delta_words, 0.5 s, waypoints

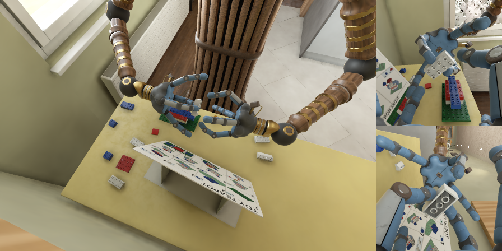R 26 574 373, 94 1 -34, -24 -71 -66, 25, tips 0 -21 177, 116 0 177, 0 23 177, -115 0 177. L 69 574 357, -94 -1 34, 26 -67 70, 92, tips 0 56 179, 146 0 157, 0 -56 179, -146 0 158. Base. Camera 1493, 0 89 46, 100 0 0

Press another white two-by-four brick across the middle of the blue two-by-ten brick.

R away 1 close 14t500526482i500500500m501462473r500500500 L left 30 away 10 tipnear 1 close 1t500500500i500500500m500500500r499500499 B500500500
